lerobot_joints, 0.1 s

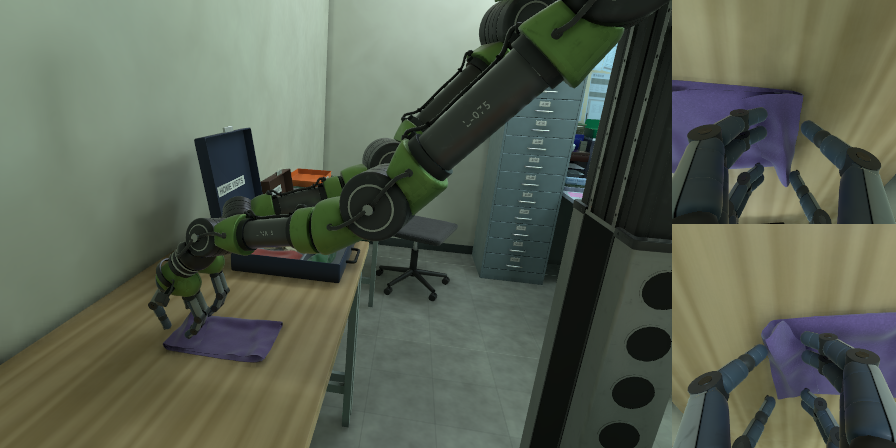R joints -17 35 40 -17 -30 -150, 721 -36 862, 10 8 -99, -99 -1 -10, 37, tips 0 -27 145, 12 26 147, -12 27 147. L joints -15 34 42 -15 -31 -153, 722 56 863, 11 -8 -99, 99 1 10, 37, tips 0 28 145, 12 -26 146, -12 -26 146. Torso joints 745. Base. Camera 291 768 1356, 14 -94 -31, -99 -16 5
{"right_j1.pos": -17.1, "right_j2.pos": 35.3, "right_j3.pos": 39.7, "right_j4.pos": -17.2, "right_j5.pos": -30.4, "right_j6.pos": -150.5, "right_grip.pos": 29, "right_thumb_x.pos": 0.0, "right_thumb_y.pos": -27.2, "right_thumb_z.pos": 145.3, "right_index_x.pos": 11.5, "right_index_y.pos": 26.3, "right_index_z.pos": 146.5, "right_middle_x.pos": -11.5, "right_middle_y.pos": 26.6, "right_middle_z.pos": 146.5, "left_j1.pos": -15.2, "left_j2.pos": 34.0, "left_j3.pos": 42.2, "left_j4.pos": -15.3, "left_j5.pos": -31.2, "left_j6.pos": -153.0, "left_grip.pos": 29, "left_thumb_x.pos": 0.0, "left_thumb_y.pos": 27.6, "left_thumb_z.pos": 145.1, "left_index_x.pos": 11.5, "left_index_y.pos": -26.3, "left_index_z.pos": 146.2, "left_middle_x.pos": -11.5, "left_middle_y.pos": -26.0, "left_middle_z.pos": 146.4, "t1.pos": 745.4, "forward.pos": 0.0, "left.pos": 0.0, "turn_left.pos": 0.0}

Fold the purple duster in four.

{"right_j1.pos": -16.9, "right_j2.pos": 34.5, "right_j3.pos": 43.4, "right_j4.pos": -15.2, "right_j5.pos": -33.5, "right_j6.pos": -152.6, "right_grip.pos": 29, "right_thumb_x.pos": 0.0, "right_thumb_y.pos": -27.1, "right_thumb_z.pos": 145.3, "right_index_x.pos": 11.5, "right_index_y.pos": 26.1, "right_index_z.pos": 146.6, "right_middle_x.pos": -11.5, "right_middle_y.pos": 26.2, "right_middle_z.pos": 146.4, "left_j1.pos": -15.2, "left_j2.pos": 33.3, "left_j3.pos": 45.6, "left_j4.pos": -13.8, "left_j5.pos": -34.4, "left_j6.pos": -154.6, "left_grip.pos": 29, "left_thumb_x.pos": 0.0, "left_thumb_y.pos": 27.5, "left_thumb_z.pos": 145.2, "left_index_x.pos": 11.5, "left_index_y.pos": -26.4, "left_index_z.pos": 146.2, "left_middle_x.pos": -11.5, "left_middle_y.pos": -25.9, "left_middle_z.pos": 146.5, "t1.pos": 745.4, "forward.pos": 0.0, "left.pos": -0.2, "turn_left.pos": 0.0}
